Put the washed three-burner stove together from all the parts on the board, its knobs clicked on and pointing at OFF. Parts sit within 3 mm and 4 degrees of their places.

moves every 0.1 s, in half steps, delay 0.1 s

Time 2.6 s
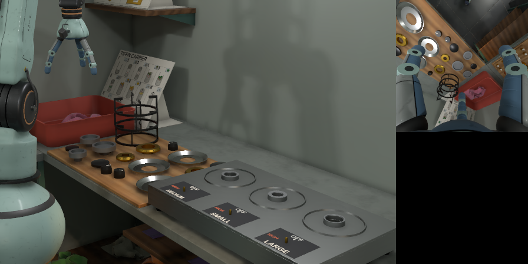C517 R409583695500600500420499560142t500418647i571541647m429541647e400496612

hold
Rt500498499i502501499m498501499
Rt500490495i509505495m491505495
Rt500481488i517510489m483510489
Rt500477483i521512484m479512484
Rt500483485i517510486m483510486
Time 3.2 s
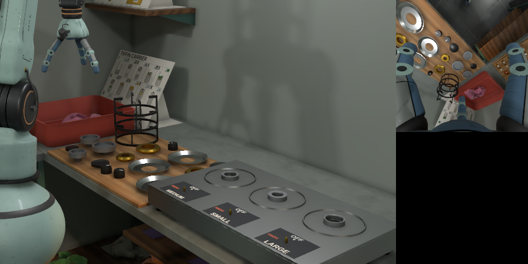C517 R409583695500600501420499560142t500404638i582547640m418547640e400496612

hold
Rt500497497
hold
Rt500502502i499500501m501500501
R502504499500504500500t500512510i488493508m512493508
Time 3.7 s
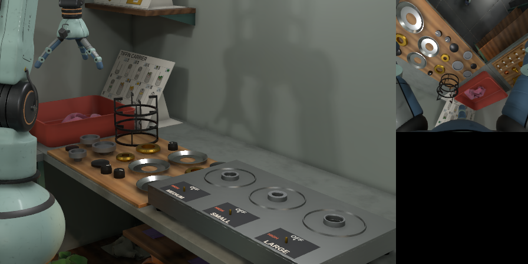C517 R409583695500600501420499560142t500391627i596555629m404555629e400496612

R508510497500512500500t500512510
R516522494500522500500t500513510i490494507m510494507
R521532491500532500500t500512508i491495507m509495507
R527542489500544500500t500511508i490494508m510494508
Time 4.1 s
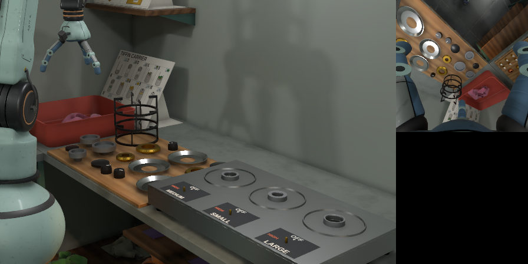C517 R411585694500600501426499567142t500404638i584549636m416549636e401496612

R533550488500554500500t500510506i490494507m510494507
R536556486500560500500t500509504i490494506m510494506
R536558486500560500500t500509501i490494503m510494503
R536558486500560500500i491495502m509495502
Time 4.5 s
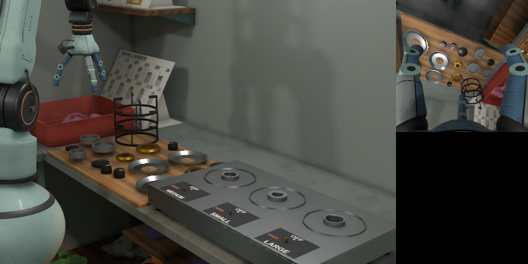C517 R417596692500600501457499590142t500417646i573542645m427542645e402497614

R536556486499560498500t500503500i489493501m511493501
R538556485499560498500t500502500i490494500m510494500
R536556486500560500500t500508500i490494500m510494500
R537558487500560500500t500510500i490495500m510495500
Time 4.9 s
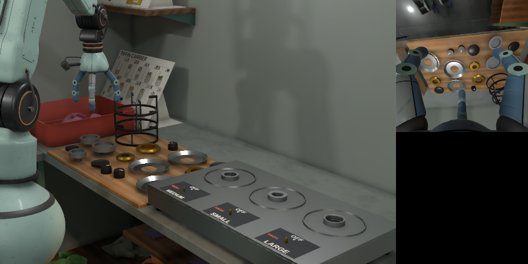C517 R426608689500600500502500600127t500424647i560534647m440534647e406499619

R537560487499558498500t500510500i490494500m510494500
R534564487499556498500t500508500i490494500m510494500
R532568486502554499500t500508500i490494500m510494500
R532576486502550499500t500508500i490494500m510494500
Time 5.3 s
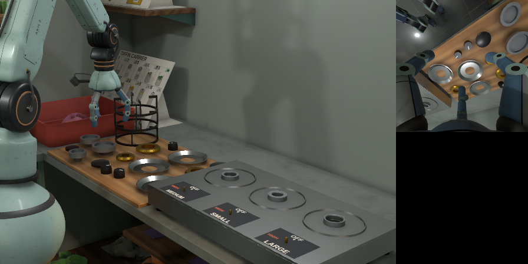C517 R434622686500600499545501589100t500436647i548527647m452527647e410503625

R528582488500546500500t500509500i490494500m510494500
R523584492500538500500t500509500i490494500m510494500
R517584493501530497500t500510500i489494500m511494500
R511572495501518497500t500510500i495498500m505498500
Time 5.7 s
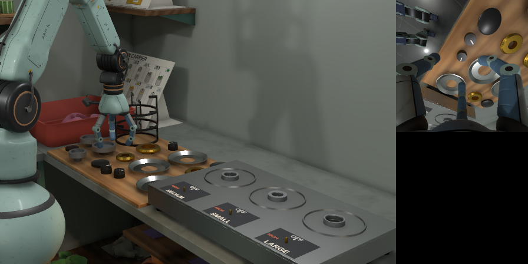C517 R440639683499600500573501568075t500447647i536521647m464521647e417510634

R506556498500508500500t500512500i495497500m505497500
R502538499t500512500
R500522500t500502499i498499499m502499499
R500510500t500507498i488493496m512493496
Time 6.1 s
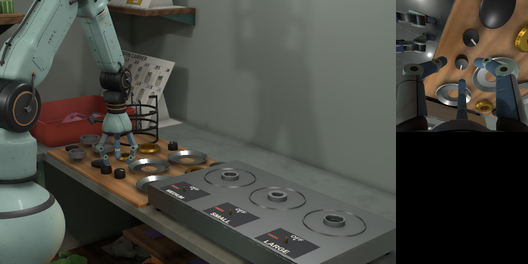C517 R441652683500600499579501561054t500461647i529517647m471517647e421517641

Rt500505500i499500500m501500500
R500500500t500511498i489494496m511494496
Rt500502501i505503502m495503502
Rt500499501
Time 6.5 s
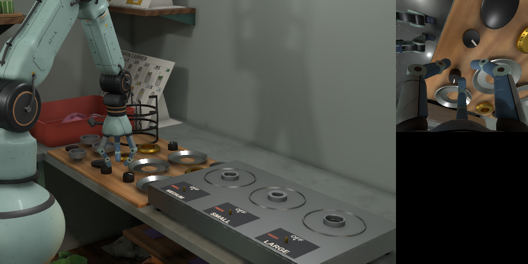C517 R441654683500600500579500562040t500469646i523513645m477513645e422518641

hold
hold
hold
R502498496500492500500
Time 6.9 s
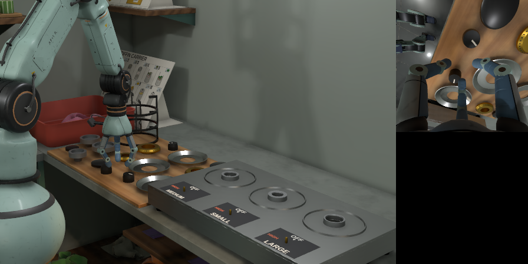C517 R441654683500600500579500562047t500468647i527516647m473516647e422517641

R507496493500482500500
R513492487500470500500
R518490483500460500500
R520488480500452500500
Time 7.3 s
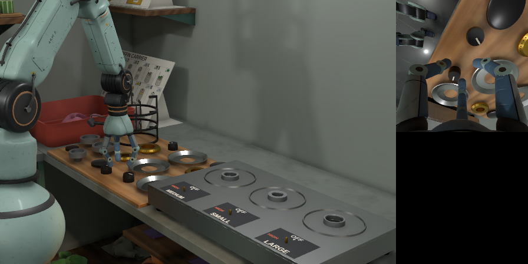C517 R443653681500600500570500571048t500468647i527516647m473516647e422517640

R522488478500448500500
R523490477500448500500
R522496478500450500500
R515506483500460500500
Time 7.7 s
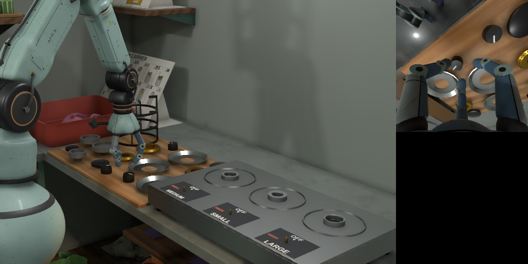C517 R448650677500600500539500592048t500468647i527516647m473516647e424514636

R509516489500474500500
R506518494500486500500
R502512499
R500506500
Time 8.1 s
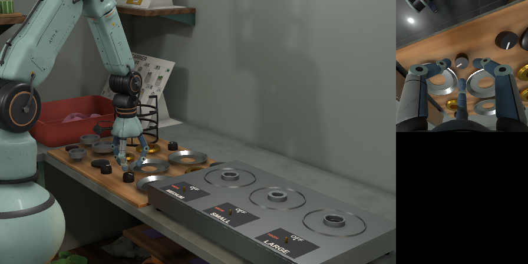C517 R450653674500600500518500598048t500468647i527516647m473516647e426516636

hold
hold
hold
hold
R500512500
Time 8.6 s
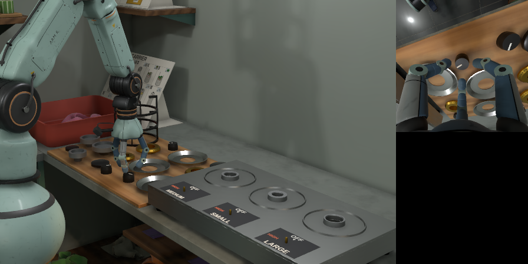C517 R450653674500600500517500598048t500468647i527516647m473516647e426516637

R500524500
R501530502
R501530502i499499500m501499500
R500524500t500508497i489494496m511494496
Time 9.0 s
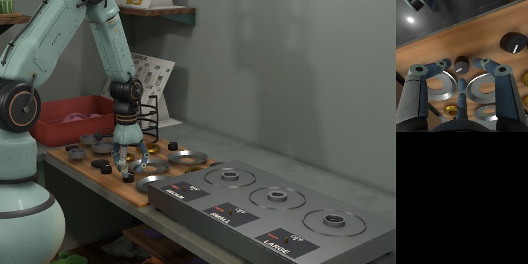C517 R450658674500600500517500598048t500468647i527516647m473516647e428519639

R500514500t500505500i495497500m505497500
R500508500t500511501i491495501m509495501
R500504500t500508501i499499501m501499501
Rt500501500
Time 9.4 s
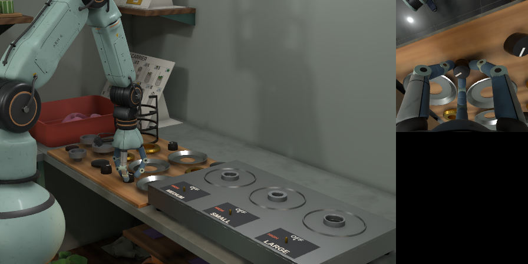C517 R450661674500600500517500598032t500476647i521512647m479512647e429521641

Rt500517491i477487486m523487486
Rt500532479i460477467m540477467
Rt500541469i454473450m546473450
Ri454473451m546473451
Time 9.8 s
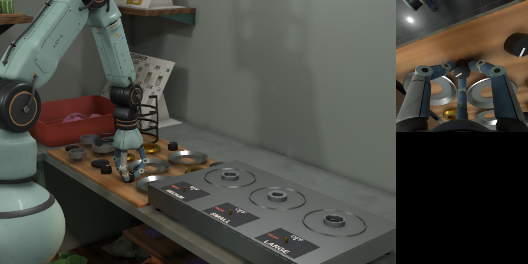C517 R450662674500600500517500598028t500478645i519512645m481512645e429521641

R500494500
R500484500t500538471
R504468495500498500500t500538472
R510454486498492501500
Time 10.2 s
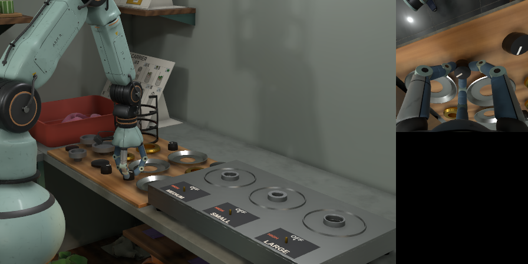C517 R450659674500600500517500598027t500480645i519512645m482512645e429520641

R523446466498480501500
R540442445500468500500
R552450427500456500500
R559460415498450501500
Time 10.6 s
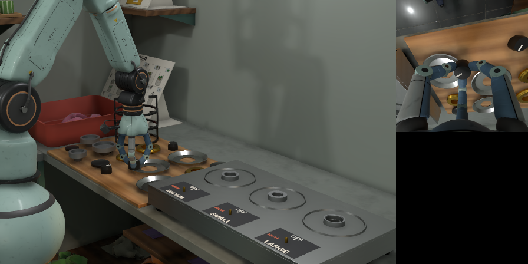C517 R457647665500600500499500600027t500480645i518512645m482512645e427512631

R564470412498446501500
R564476409499444498500
R568476407499444498500
R566478408497444499500
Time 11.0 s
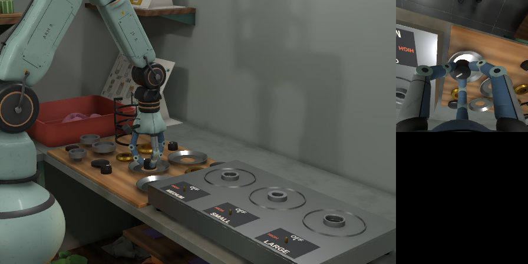C517 R471641645500600500459500591027t500480645i518512645m482512645e430507619

R566478408498444501500
R566478411498446501500
R562482416499448498500
R553490424499454498500
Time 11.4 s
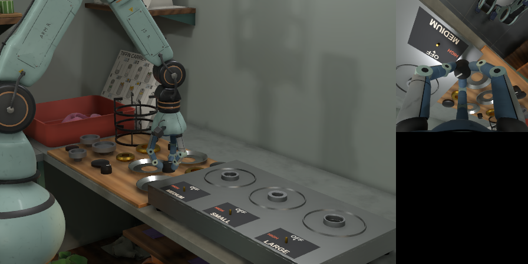C517 R485636625499600500426500567027t500480645i518512645m482512645e433505610

R540502445497466499500
R526514463497478499500
R513516484
R504512495
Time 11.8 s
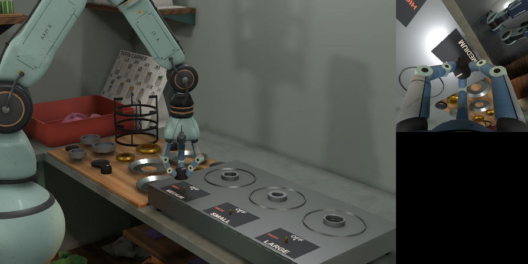C517 R493637615500600499413500549027t500480645i518512645m482512645e438507605

R500508500
hold
R500500500500498500500
R500500500
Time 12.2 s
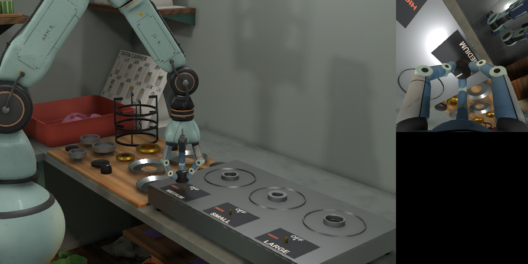C517 R493638614500600499413501549027t500480645i518512645m482512645e440508605

hold
hold
hold
R504500502503502501500
R508502502504502502500
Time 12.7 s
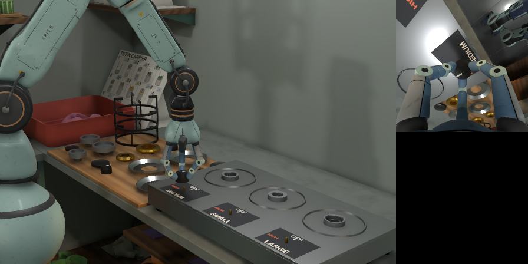C517 R493638615500600499413500548027t500480645i518512645m482512645e440508605

R507506500
R504510499503502501500
R503520501
R502528499
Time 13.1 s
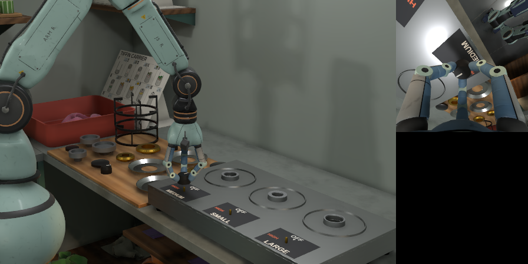C517 R494640615499600502413498550027t500480645i518512645m482512645e442509605

R500528500
R501522502
R498524501
R500528500
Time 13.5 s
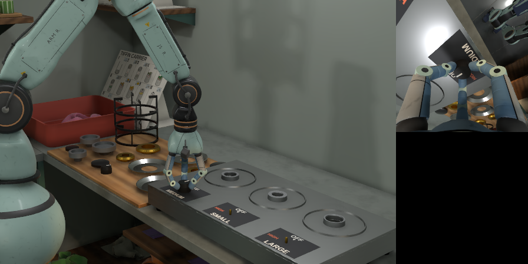C517 R494646615499600502413498550027t500480645i519512645m482512645e445512606

R500530500t500537473i454473451m545472451
R498534501t500538471i455472452m545472452
hold
R498530501
R498516501
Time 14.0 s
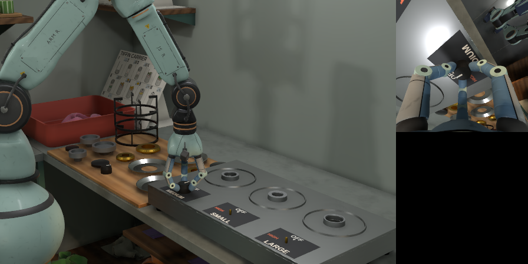C517 R494646615500600502413499550027t500480644i519512644m482512644e446513606

R500502500
R501500502
R501498502
hold
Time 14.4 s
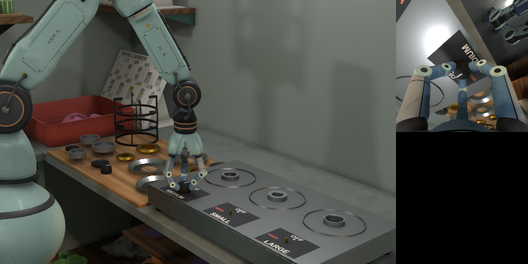C517 R494646615499600502413498550027t500479644i519512645m482512645e446512606

hold
Rt500521489i472483482m528483482
Rt500499500i499500500m501500500
Rt500498500i501501500m499501500
Rt500497500i502502500m497502500
R500500500t500495500i504503500m494503500
Rt500492501i506503500m492503500
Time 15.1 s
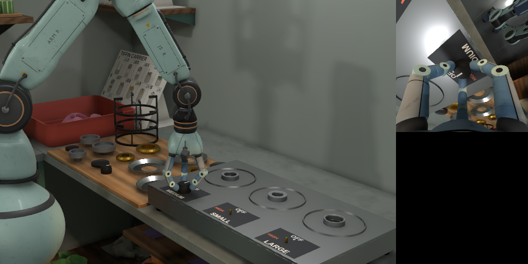C517 R494646615499600502413498550033t500476644i522513646m480513646e446512606

Rt500494502i506502501m494502501
Ri503501501
hold
hold
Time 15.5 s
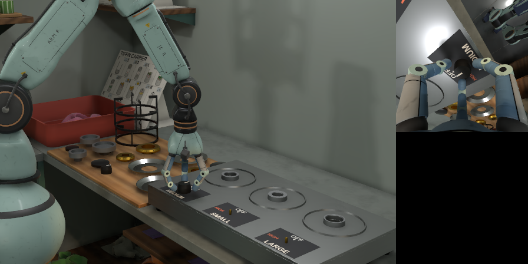C517 R494646615499600502413498550048t500468646i528516647m472516647e446512606

hold
R500490500
R498478504500502500500
R491468518500512500500
R482464538498524501500t500494500i505503500m495503500
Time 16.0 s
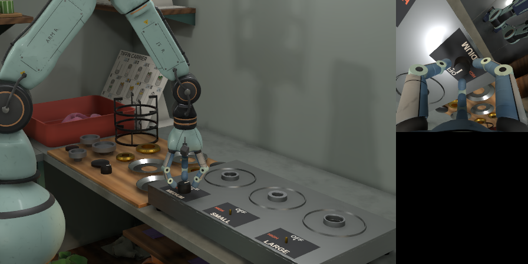C517 R494642616499600502414498551048t500468646i528516647m472516647e444511606

R471472568498540501500t500482500i516509500m485509500
R462486590498554501500t500471500i525514500m475514500
R455496602498562501500t500465500i531518500m469518500
R453504606499566498500t500466499i532518498m468518498
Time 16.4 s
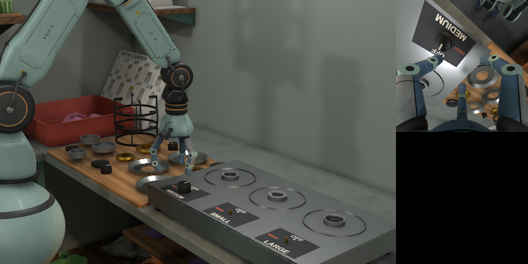C517 R487637631499600501436499576092t500445647i546527648m454527647e437508610

R454514605499566498500t500477498
R456524604500564500500t500488498
R463540585500554500500
R471552565500542500500
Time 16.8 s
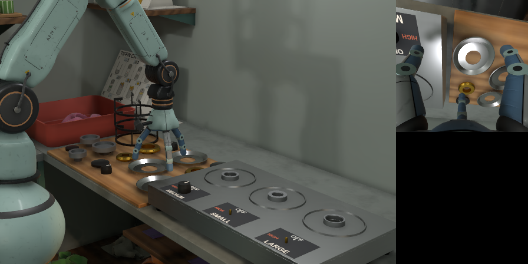C517 R477641654500600499478501598142t500416645i572542646m428542645e434510621

R482552538503524501500
R492546517503510501500
R498532504
R500518500500502500500
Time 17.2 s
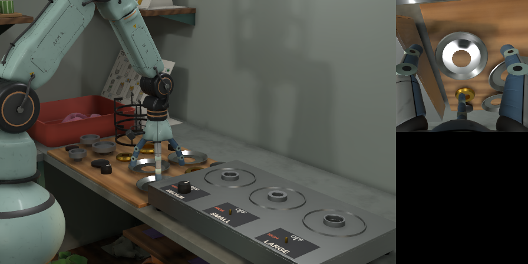C517 R474652661500600499494501600142t500415645i573542645m427542645e437517629

hold
R500502500
hold
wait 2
R503514501
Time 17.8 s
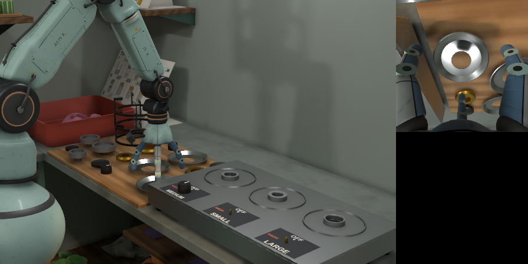C517 R474653661500600500494500600142t500415645i573542645m427542645e438518631

R504528499t500504502
R504534499t500510504i492496503m507496503
R502534499t500504501i496498501m503498501
R500528500i498499501m502499501
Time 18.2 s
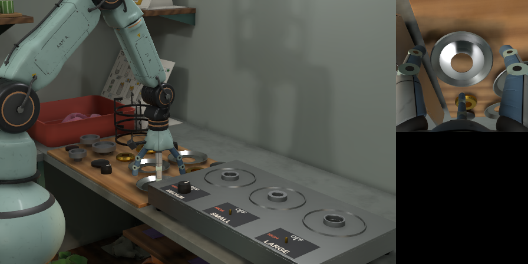C517 R474659661500600499494501600142t500421648i569540647m430540647e440522632

R500520500t500504501i492495503m509495503
R500510500t500503500i496498500m504498500
R500504500t500508500i496498500m504498500
Rt500508502i489494503m511494503
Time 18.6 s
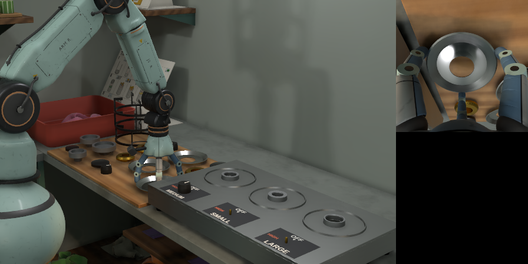C517 R474663661500600500494500600134t500424648i564537648m435537648e442525634

Rt500517504i476486505m525486505
Rt500521504i468481504m532481504
Ri469482503m530483503
Rt500522503
R500494500m529485503
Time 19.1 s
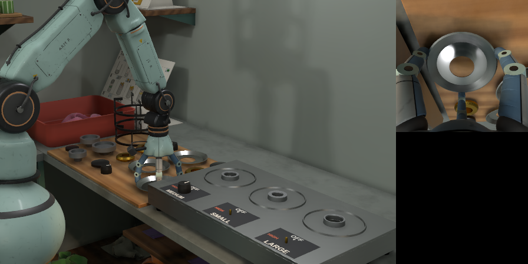C517 R474663661500600499494501600130t500426648i563536649m438535649e442525634

R500486500
R502468499
R505450497
R517432486
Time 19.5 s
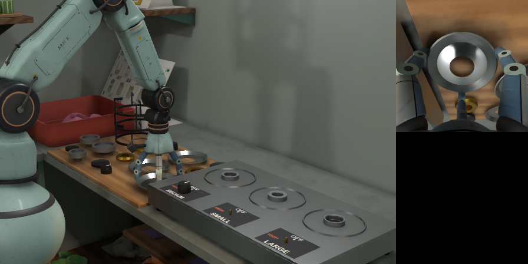C517 R475659661500600500494500600130t500426648i563536649m438535649e441522633

R536424474
R561430457
R582444443
R593462434
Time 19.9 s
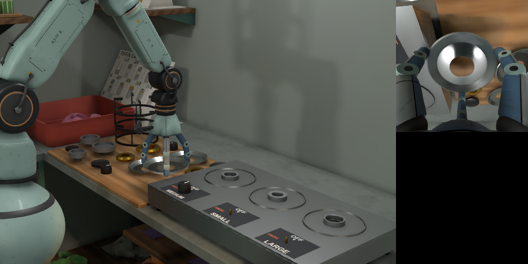C517 R482644656500600500494500600130t500426648i563536649m438535649e438514624

R599476429
R599488429m530486503
R599494429
R601498428
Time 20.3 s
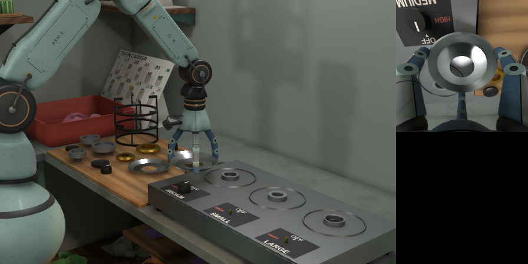C517 R503638640500600500494500600129t500426648i563536649m438535649e445516616

R601500428
R598500427
R598500427
R599500429
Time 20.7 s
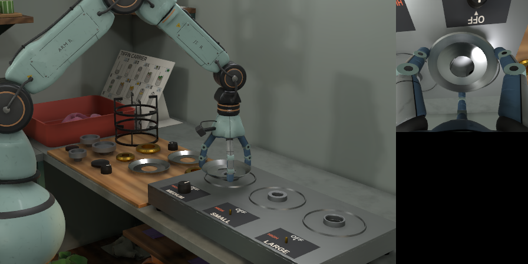C517 R525637624499600500494500600129t500426648i563536649m438536649e457524609

R599500429
R589502436
R576508445497500499500
R554516462
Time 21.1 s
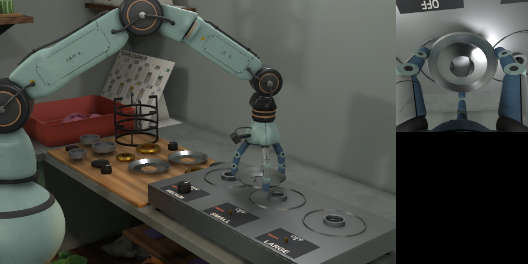C517 R546637609500600500494500600129t500426648i563536649m438536649e469536601

R533522478
R515518490
R503512498
R500506500
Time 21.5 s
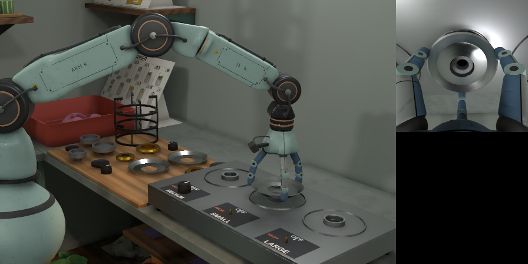C517 R555641603499600499494501600129t500426648i563536649m438536649e475546598

hold
hold
hold
hold
R499504503
